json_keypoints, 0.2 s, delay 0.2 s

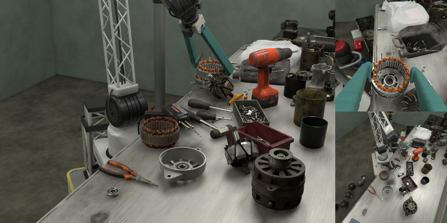R 261 319 98, -40 51 -76, 82 57 -5, 125. Camera 1947 -485 715, -86 31 -41, 34 94 0
{"arm": {"points": [309.5, 258.3, 190.0, 201.7, 277.3, 102.2, 320.5, 360.8, 94.7]}}

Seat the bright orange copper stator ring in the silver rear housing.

{"arm": {"points": [308.2, 257.0, 187.6, 206.1, 279.5, 99.2, 314.1, 355.2, 92.3]}}
